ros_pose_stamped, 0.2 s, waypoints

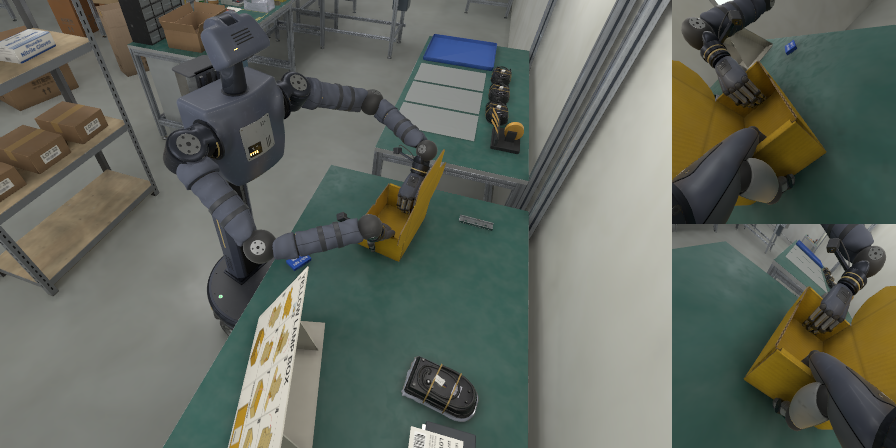R 539 73 818, 1 -1 -100, -11 99 -2, 4, tips 16 37 123, 21 56 124, 5 57 123, -12 58 120, -28 59 109. L 517 307 817, 0 3 -100, -10 99 3, 4, tips 15 -37 124, 20 -56 124, 4 -57 123, -12 -63 120, -27 -57 108. Base. Camera 909 -685 1797, -40 56 -72, 80 59 2
right_pose: {position: {x: 0.5388, y: 0.0732, z: 0.8176}, orientation: {x: -0.054, y: 0.998, z: -0.007, w: 0.005}}
right_gripper: {position: 0.0040}
right_thumb: {thumb_x: 0.0157, thumb_y: 0.0373, thumb_z: 0.1230}
right_index: {index_x: 0.0205, index_y: 0.0559, index_z: 0.1237}
right_middle: {middle_x: 0.0047, middle_y: 0.0568, middle_z: 0.1231}
right_ring: {ring_x: -0.0121, ring_y: 0.0582, ring_z: 0.1201}
right_little: {little_x: -0.0278, little_y: 0.0586, little_z: 0.1091}
left_pose: {position: {x: 0.5174, y: 0.3067, z: 0.8168}, orientation: {x: -0.049, y: 0.999, z: 0.016, w: 0.002}}
left_gripper: {position: 0.0039}
left_thumb: {thumb_x: 0.0149, thumb_y: -0.0375, thumb_z: 0.1239}
left_index: {index_x: 0.0198, index_y: -0.0560, index_z: 0.1238}
left_middle: {middle_x: 0.0040, middle_y: -0.0568, middle_z: 0.1235}
left_ring: {ring_x: -0.0117, ring_y: -0.0628, ring_z: 0.1200}
left_little: {little_x: -0.0273, little_y: -0.0566, little_z: 0.1084}
base: {forward: 0.0000, left: 0.0000, turn_left: 0.000}

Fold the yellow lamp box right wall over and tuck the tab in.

right_pose: {position: {x: 0.5504, y: 0.0628, z: 0.8134}, orientation: {x: -0.072, y: 0.997, z: -0.002, w: 0.002}}
right_gripper: {position: 0.0000}
right_thumb: {thumb_x: 0.0187, thumb_y: 0.0633, thumb_z: 0.1110}
right_index: {index_x: 0.0205, index_y: 0.0434, index_z: 0.1180}
right_middle: {middle_x: 0.0048, middle_y: 0.0534, middle_z: 0.1219}
right_ring: {ring_x: -0.0121, ring_y: 0.0579, ring_z: 0.1200}
right_little: {little_x: -0.0279, little_y: 0.0590, little_z: 0.1092}
left_pose: {position: {x: 0.5187, y: 0.2944, z: 0.8106}, orientation: {x: -0.070, y: 0.997, z: 0.013, w: -0.004}}
left_gripper: {position: 0.0000}
left_thumb: {thumb_x: 0.0179, thumb_y: -0.0625, thumb_z: 0.1129}
left_index: {index_x: 0.0198, index_y: -0.0460, index_z: 0.1198}
left_middle: {middle_x: 0.0040, middle_y: -0.0548, middle_z: 0.1225}
left_ring: {ring_x: -0.0117, ring_y: -0.0626, ring_z: 0.1199}
